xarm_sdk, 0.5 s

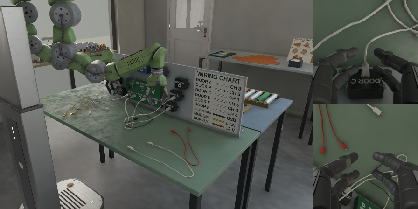R 351 -507 186, 0 1 -100, -71 70 0, 24, tips 18 -20 147, 18 20 147, -18 20 147, -18 -20 146. L 515 25 77, 11 -1 -99, 5 100 0, 26, tips 19 21 146, 18 -21 146, -18 -21 146, -18 21 146. Base. Camera -577 -1303 665, 70 60 -37, 65 -76 0
right.set_servo_cartesian([350.7, -507.0, 185.7, 179.9, 0.4, -134.5])
right.set_gripper_position(160)
right.move_thumb(18.2, -19.9, 146.7)
right.move_index(18.4, 19.9, 146.5)
right.move_middle(-18.4, 19.9, 146.7)
right.move_ring(-18.4, -20.2, 146.5)
left.set_servo_cartesian([515.4, 25.1, 77.1, -180.0, 6.6, 177.4])
left.set_gripper_position(174)
left.move_thumb(18.5, 21.0, 146.3)
left.move_index(18.4, -20.7, 146.3)
left.move_middle(-18.4, -21.0, 146.5)
left.move_ring(-18.4, 21.1, 146.3)
base.move(0.0, 0.0, 0.0)

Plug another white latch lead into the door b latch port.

right.set_servo_cartesian([350.0, -507.1, 185.9, 179.9, 0.5, -134.5])
right.move_thumb(18.2, -20.7, 146.9)
right.move_index(18.4, 20.6, 146.5)
right.move_middle(-18.4, 20.2, 146.6)
right.move_ring(-18.4, -20.5, 146.4)
left.set_servo_cartesian([458.6, 55.3, 125.3, -179.8, 1.4, 187.4])
left.set_gripper_position(165)
left.move_thumb(18.5, 20.6, 146.3)
left.move_index(18.4, -20.4, 146.1)
left.move_middle(-18.4, -20.8, 146.4)
left.move_ring(-18.4, 19.9, 146.4)
base.move(0.2, 0.0, 0.0)
